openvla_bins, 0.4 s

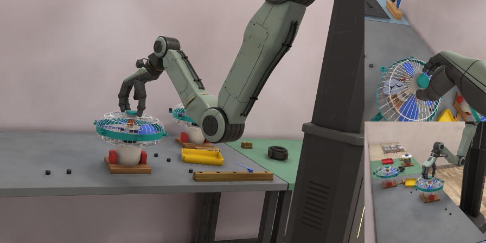R -177 -43 1386, -12 97 20, -69 -23 68, 61, tips 20 16 149, 30 96 150, 8 96 150, -14 49 80. Base. Camera 466, 12 -97 -20

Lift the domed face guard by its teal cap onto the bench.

128 129 128 128 126 127 106 128 132 128 128 123 128 128 123 128 128 128 128 128 128 128
